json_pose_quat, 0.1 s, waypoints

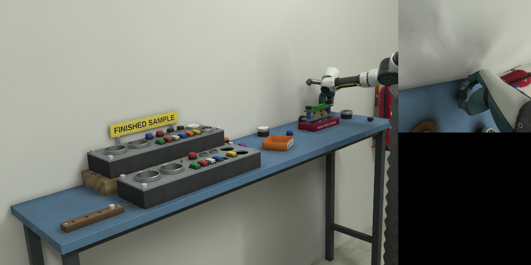R 379 -717 25, 0 0 -100, 18 -98 0, 19, tips 16 30 124, 24 64 125, 7 64 125, -10 42 56, -22 41 51. Base. Camera 375 1678 535, 26 -93 -24, -96 -26 -6
{"arm": {"position": [0.379, -0.717, 0.025], "rotation": [0.002, -0.996, -0.090, 0.002], "gripper": 0.019, "thumb": [0.016, 0.030, 0.124], "index": [0.024, 0.064, 0.125], "middle": [0.007, 0.064, 0.125], "ring": [-0.010, 0.042, 0.056], "little": [-0.022, 0.041, 0.051]}, "base": [0.000, 0.000, 0.000]}

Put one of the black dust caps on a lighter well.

{"arm": {"position": [0.381, -0.711, 0.036], "rotation": [0.001, -0.997, -0.081, -0.002], "gripper": 0.004, "thumb": [0.017, 0.050, 0.117], "index": [0.023, 0.055, 0.122], "middle": [0.006, 0.052, 0.120], "ring": [-0.010, 0.042, 0.057], "little": [-0.021, 0.041, 0.051]}}
